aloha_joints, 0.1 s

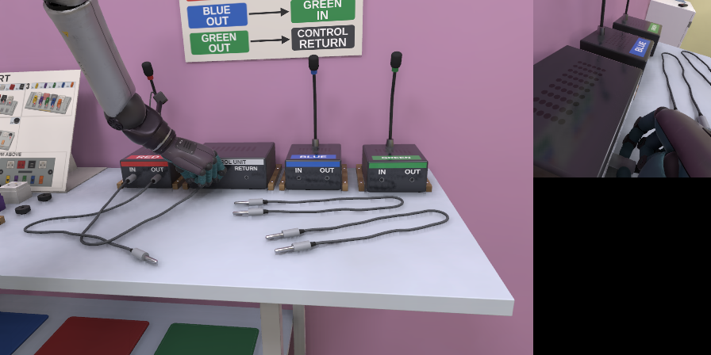R joints 10 75 14 71 85 -41 -18, 708 -109 19, 41 6 -91, 14 -99 0, 1, tips 15 35 105, 19 57 108, 7 45 63, -10 43 56, -22 42 51. Torso joints 761. Base. Camera -102 -515 328, 90 30 -32, 30 -95 -5
[0.166, 1.317, 0.240, 1.241, 1.487, -0.724, -0.309, 0.01, 0.015, 0.035, 0.105, 0.019, 0.057, 0.108, 0.007, 0.045, 0.063, -0.010, 0.043, 0.056, -0.022, 0.042, 0.051, 0.761, 0.000, 0.000, 0.000]

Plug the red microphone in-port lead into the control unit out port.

[0.166, 1.327, 0.248, 1.209, 1.500, -0.723, -0.341, 0.00, 0.020, 0.050, 0.097, 0.021, 0.041, 0.097, 0.007, 0.045, 0.063, -0.010, 0.043, 0.056, -0.022, 0.042, 0.051, 0.761, 0.000, 0.000, 0.000]
